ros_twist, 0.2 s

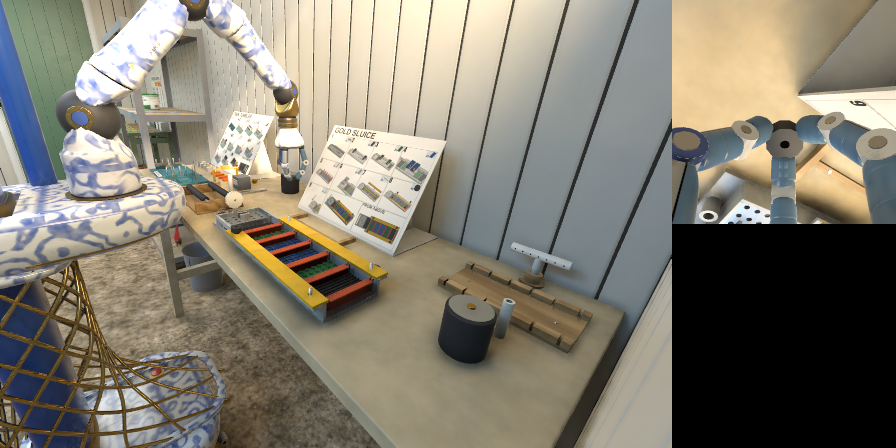R 547 -36 108, 3 -6 -100, 14 -99 7, 20, tips 0 -17 146, 16 9 146, -16 9 146. Base. Camera 27 -889 348, 60 71 -38, 77 -63 4

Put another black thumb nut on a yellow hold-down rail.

twist: {linear: {x: -0.150, y: -0.220, z: -0.001}, angular: {x: 0.02, y: 0.04, z: 1.24}}
gripper: {position: 0.005}
thumb: {thumb_x: 0.000, thumb_y: 0.000, thumb_z: 0.000}
index: {index_x: 0.000, index_y: 0.000, index_z: 0.000}
middle: {middle_x: 0.000, middle_y: 0.000, middle_z: 0.000}
cmd_vel: {linear: {x: 0.000, y: 0.000}, angular: {z: 0.00}}
